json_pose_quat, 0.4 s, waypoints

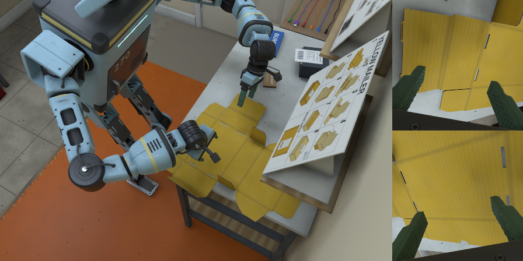R 492 -135 912, 5 39 -92, -11 -91 -39, 85. L 523 126 912, -5 -39 -92, -12 -91 39, 83. Base. Camera 781 -649 1951, -29 45 -84, 87 48 -4
{"right": {"position": [0.492, -0.135, 0.912], "rotation": [0.200, -0.978, 0.061, -0.015], "gripper": 0.085}, "left": {"position": [0.523, 0.126, 0.912], "rotation": [0.200, 0.978, -0.062, -0.013], "gripper": 0.083}, "base": [0.000, 0.000, 0.000]}

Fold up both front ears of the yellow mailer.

{"right": {"position": [0.413, -0.138, 0.920], "rotation": [0.045, -0.997, 0.065, -0.006]}, "left": {"position": [0.446, 0.149, 0.921], "rotation": [0.048, 0.997, -0.063, -0.006], "gripper": 0.085}}
